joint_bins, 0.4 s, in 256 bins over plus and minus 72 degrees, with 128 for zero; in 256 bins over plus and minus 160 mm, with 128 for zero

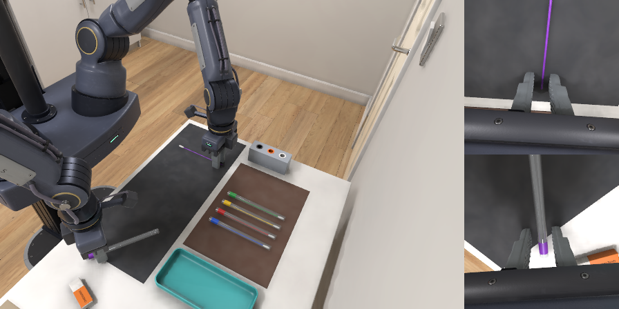R joints 11 34 10 121 -49 35 -13, 380 -211 14, 0 0 -100, 82 -57 0, 26. L joints 3 45 11 102 -42 43 -141, 467 157 12, 0 0 -100, 1 100 0, 19. Torso joints 493. Camera 753 -396 651, -29 65 -70, 88 46 6

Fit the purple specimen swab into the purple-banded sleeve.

128 128 128 128 128 128 128 0 128 128 128 128 128 128 128 6 128
